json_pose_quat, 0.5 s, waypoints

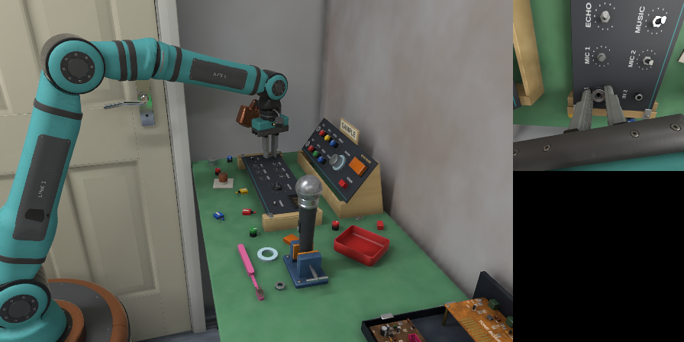R 688 460 56, 0 -1 -100, -83 -55 0, 19. Camera 730 -729 571, -7 90 -44, 100 7 -1
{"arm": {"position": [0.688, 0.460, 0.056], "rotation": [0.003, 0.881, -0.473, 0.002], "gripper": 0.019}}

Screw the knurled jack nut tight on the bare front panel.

{"arm": {"position": [0.688, 0.460, 0.057], "rotation": [0.000, 0.452, -0.892, 0.000], "gripper": 0.000}}
